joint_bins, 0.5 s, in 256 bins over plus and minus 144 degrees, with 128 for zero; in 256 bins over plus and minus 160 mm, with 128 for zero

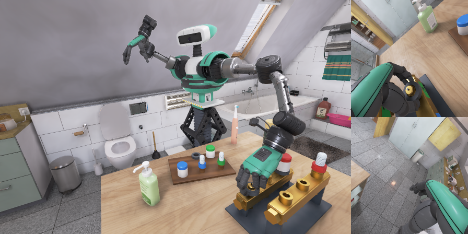R joints 121 18 -78 92 -96 100 -108, 429 31 1396, 0 0 -100, 100 0 0, 96, tips 15 -12 123, 21 106 124, 4 106 125, -13 107 122, -28 104 102. L joints 74 100 -102 63 144 -44 -66, 308 713 1005, 1 0 -100, -100 5 -1, 42, tips 16 -18 125, 24 -75 126, 6 -75 125, -10 -43 56, -22 -42 51. Torso joints 398. Base. Camera 678 972 1393, -41 -85 -34, -89 46 -7

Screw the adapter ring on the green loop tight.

128 128 128 128 128 128 128 255 128 128 128 128 128 128 128 128 128 128 128 128 128 128 128 129 125 127 123 131 122 120 134 129 133 128 128 123 128 128 123 128 128 129 128 128 128 128 128 128 128 128
